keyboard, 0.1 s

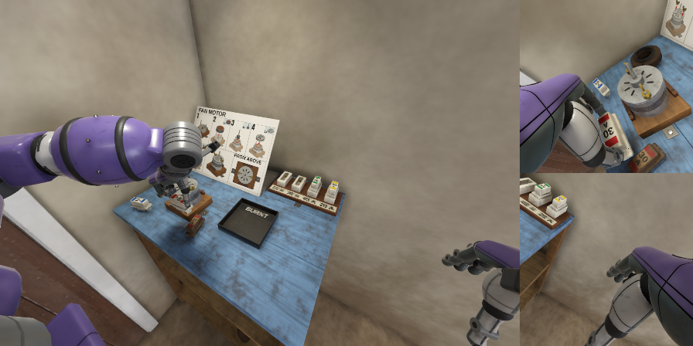R 312 304 113, 0 100 0, 52 0 85, 96, tips 15 -12 123, 21 106 124, 4 106 125, -13 107 122. L -228 336 359, 0 100 1, 88 1 -48, 32, tips 15 -14 124, 15 -79 125, 6 -44 65, -10 -41 58. Base. Head 31 35. Camera 1286, 0 57 82, 100 0 0

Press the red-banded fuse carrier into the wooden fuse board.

L> d21 s3 e4 x15 middle 0 -1 -1 ring 0 -1 -1
